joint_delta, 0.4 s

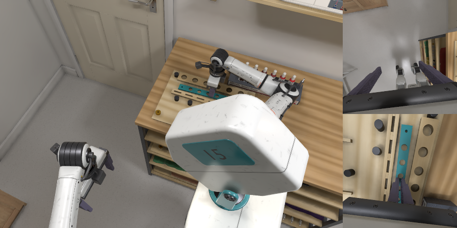R joints -42 57 47 104 -114 95 -13, 245 -582 28, 0 0 -100, 4 -100 0, 7. L joints 117 25 -94 94 -65 96 -111, 432 86 306, 0 0 -100, 0 -100 0, 128. Torso joints 390. Base. Camera 128 234 1172, 19 -47 -86, -93 -38 0

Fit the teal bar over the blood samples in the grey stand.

R491495521510503514493528 L500499500499500500500500 B500500500
